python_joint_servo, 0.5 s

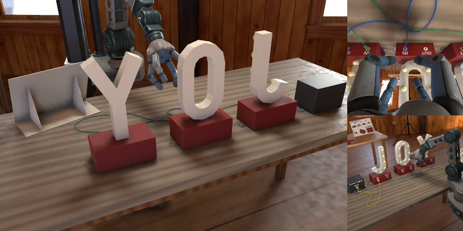R joints 93 -31 -1 126 11 11 -36, 220 -602 171, 17 -69 -71, 81 -32 50, 67, tips 0 -43 158, 43 0 158, 0 43 157, -43 0 158. Torso joints 536. Base. Camera 58 -1667 599, 14 87 -47, 98 -17 -3
arm.servo_j([1.616, -0.543, -0.019, 2.201, 0.187, 0.191, -0.636])
arm.gripper.move(0.067)
arm.move_thumb(0.000, -0.043, 0.158)
arm.move_index(0.043, 0.000, 0.158)
arm.move_middle(0.000, 0.043, 0.157)
arm.move_ring(-0.043, 0.000, 0.158)
torso.move(0.536)
base.move(0.000, 0.000, 0.000)

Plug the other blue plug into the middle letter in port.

finish()
